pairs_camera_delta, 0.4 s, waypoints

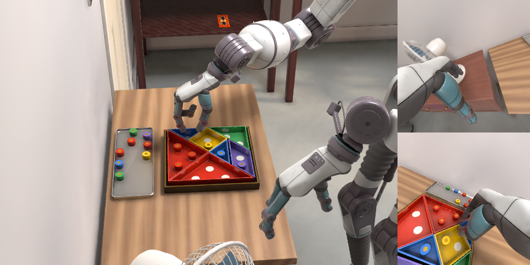R -22 -19 1760, -3 89 45, -100 -1 -4, 13, tips 22 34 153, 23 82 155, 9 54 90. L 203 170 1231, 1 80 61, 91 -26 31, 119, tips 21 13 152, 30 -130 154, 6 -130 154. Base. Camera 1132, -1 -79 -61

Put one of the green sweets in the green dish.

R: position x=-155 y=-26 z=+49 rotation rx=+1.5 ry=+4.4 rz=+3.6 grip=-1 thumb thumb_x=+0 thumb_y=+0 thumb_z=+0 index index_x=-1 index_y=+0 index_z=+0 middle middle_x=-1 middle_y=+0 middle_z=+2 | L: position x=+0 y=+0 z=+0 thumb thumb_x=+0 thumb_y=+0 thumb_z=+0 | base forward=+0 left=+0 turn_left=+0.0
